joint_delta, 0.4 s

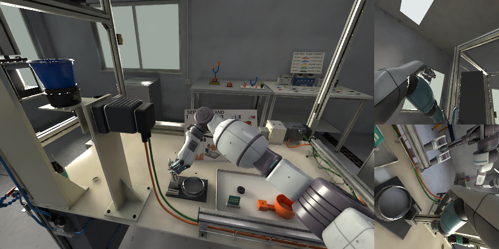R joints 96 11 -63 70 109 -96 -135, 725 160 129, 7 61 -79, -100 3 -6, 5, tips 21 40 153, 24 75 154, 9 56 79. L joints 139 119 -40 135 -125 72 -98, 294 620 769, 93 27 -25, 0 -68 -73, 119, tips 21 14 152, 30 -130 154, 6 -130 154. Torso joints 427. Base. Head 10 27. Camera 230 16 600, 88 15 -45, 17 -98 0

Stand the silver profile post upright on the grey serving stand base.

R484496522464534486473495t502515496i502485495m500500500 Lt500500500i500500500m500500500 B500500500
